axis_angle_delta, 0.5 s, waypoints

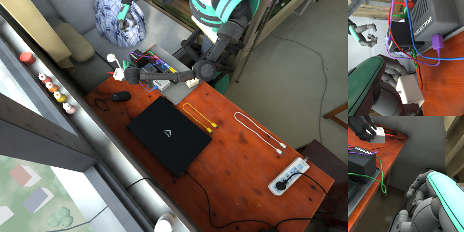R 460 -227 109, -9 35 -93, 97 25 0, 14, tips 18 26 106, 17 68 108, 6 43 75, -10 40 66, -22 39 60. L 623 44 83, 51 -45 -73, 66 75 0, 55, tips 16 -13 124, 21 -83 125, 4 -83 125, -13 -79 122, -27 -78 109. Base. Camera 668 728 878, -18 -37 -91, -87 50 -3

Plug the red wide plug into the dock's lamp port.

right position: 0.0 0.0 0.0; rotation: 0.96 -0.28 0.04 0.1; gripper: 1.5; thumb: 0.0 0.0 0.0; index: 0.0 0.0 0.0; middle: 0.0 0.0 0.0; ring: 0.0 0.0 -0.1; little: 0.0 0.0 0.0
left position: 0.6 0.6 -3.9; rotation: -0.01 0.02 -1.00 7.6; gripper: 4.0; thumb: 0.3 -5.7 -2.5; index: 0.0 3.4 -0.9; middle: 0.1 2.1 -0.5; ring: 0.1 1.0 -0.2; little: 0.0 0.0 0.0
base: 0.0 0.0 0.0
